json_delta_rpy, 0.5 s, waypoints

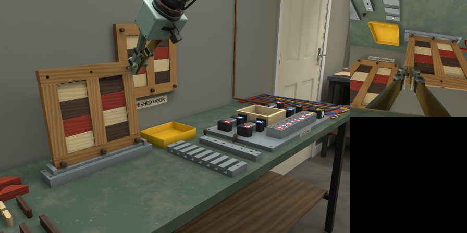R 900 225 303, 70 0 -72, 0 100 0, 7. Base. Camera 88 803 412, 70 -65 -28, -69 -73 -3

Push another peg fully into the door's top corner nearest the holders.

{"arm": {"position": {"x": 35.2, "y": 0.7, "z": 0.1}, "rotation": {"roll": 0.0, "pitch": -0.5, "yaw": 0.0}, "grip": 0.05}}
